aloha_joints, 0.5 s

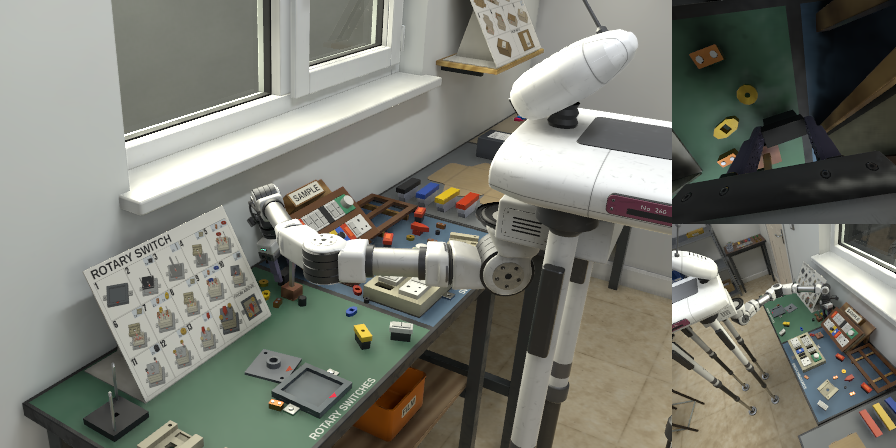R joints -27 86 89 69 81 86 140, 842 -130 47, -11 -21 -97, -2 -98 21, 55. Torso joints 664. Base. Camera -72 1303 971, 43 -80 -42, -88 -48 3
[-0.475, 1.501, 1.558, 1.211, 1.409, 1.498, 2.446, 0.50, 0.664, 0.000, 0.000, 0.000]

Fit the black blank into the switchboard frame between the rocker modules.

[-0.513, 1.625, 1.470, 1.273, 1.322, 1.604, 2.357, 0.41, 0.664, 0.000, 0.000, 0.000]
